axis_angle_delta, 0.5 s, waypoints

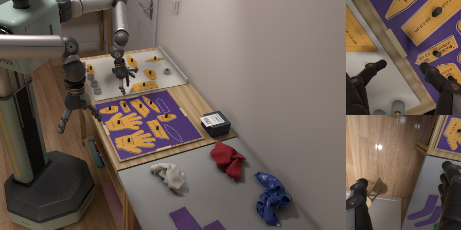R 491 -302 339, -1 0 -100, 50 87 0, 126, tips 0 -75 145, 23 74 147, 0 74 147, -23 74 147. L 398 311 84, 19 6 -98, 15 -99 -3, 59, tips 0 39 145, 23 -102 130, 0 -38 147, -23 -103 129. Base. Camera 1064 -1123 1197, -19 75 -63, 94 32 10

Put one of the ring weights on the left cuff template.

right position: 0.0 0.1 0.0; rotation: -0.90 -0.44 0.05 0.1
left position: -8.2 18.0 0.0; rotation: -0.08 0.14 0.99 33.0; gripper: 6.2; thumb: 0.0 0.2 0.0; index: 0.0 0.0 0.0; middle: 0.0 -0.1 0.0; ring: 0.0 0.0 0.0
base: 0.0 0.0 0.0
